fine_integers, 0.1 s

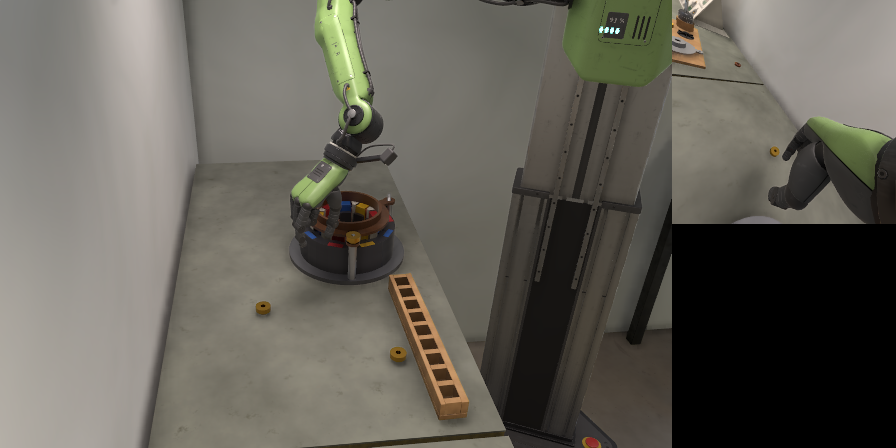R 315 -449 129, 1 -3 -100, 85 -53 2, 27, tips 15 18 124, 15 76 125, 6 44 74, -10 40 66. Base. Camera 1229 -97 725, -82 -28 -50, -34 94 2
31508,-44933,12863,27276,15083,-116,2706,1512,1788,12399,1483,7599,12511,612,4389,7439,-1028,4009,6594,0,0,0

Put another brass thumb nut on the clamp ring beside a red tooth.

34223,-46823,12923,26078,17248,-1,2718,1437,1838,12398,1477,7604,12508,604,4418,7423,-1030,4008,6604,-12,0,1
